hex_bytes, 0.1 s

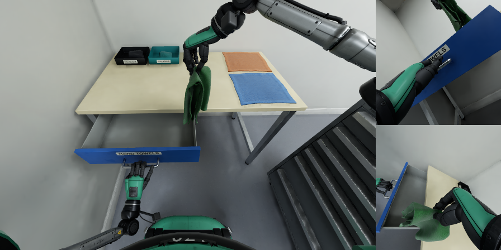R 18 243 435, -7 100 1, -94 -7 34, 3, tips 12 34 125, 21 50 126, 5 53 128, -12 47 122, -28 49 109. L -208 643 244, -1 51 86, -2 86 -51, 0, tips 64 -96 79, 24 -85 107, 5 -84 111, -13 -82 107, -24 -37 54. Base. Head 0 44. Camera 1296, 0 78 63, 100 0 0

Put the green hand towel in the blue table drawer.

800800800800800800FEF8008008008008008008008008008008008008008008008008187D5800800800FFF800800800800800800800800800800800800800800800800800800800800
